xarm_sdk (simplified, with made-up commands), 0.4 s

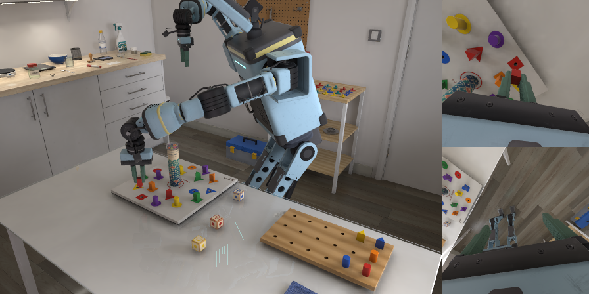R 361 -237 425, 0 0 -100, 0 -100 0, 110. L 635 284 97, 0 -2 -100, 98 -18 0, 18. Base. Camera 615 1527 778, -21 -88 -42, -97 24 -1
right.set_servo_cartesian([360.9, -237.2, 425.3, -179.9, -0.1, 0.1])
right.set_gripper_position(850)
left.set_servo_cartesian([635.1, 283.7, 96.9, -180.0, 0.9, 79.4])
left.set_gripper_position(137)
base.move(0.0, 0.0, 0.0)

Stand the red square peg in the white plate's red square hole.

left.set_servo_cartesian([634.9, 284.9, 75.1, -180.0, 0.9, 79.4])
left.set_gripper_position(0)
base.move(0.1, -0.1, 0.0)
